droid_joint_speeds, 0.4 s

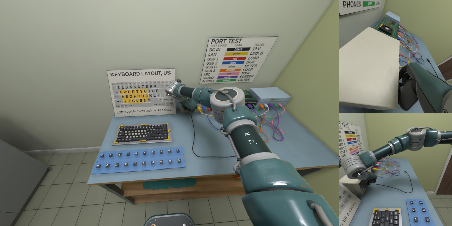R joints 87 11 -114 47 -105 95 -35, 678 -181 39, 16 -6 -99, -26 -97 1, 0, tips 11 38 104, 19 56 108, 6 45 63, -10 43 56, -22 42 50. Torso joints 669. Base. Head -4 45. Camera 130 -8 573, 71 -5 -71, -7 -100 0

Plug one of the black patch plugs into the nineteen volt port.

[0.00, -0.01, 0.00, -0.03, 0.01, 0.01, -0.01, 1.00, 0.000, 0.000, 0.000, 0.000, 0.000, 0.000, 0.000, 0.000, 0.000, 0.000, 0.000, 0.000, 0.000, 0.000, 0.000, 0.000, 0.001, 0.000, 0.002, 0.00, 0.00]
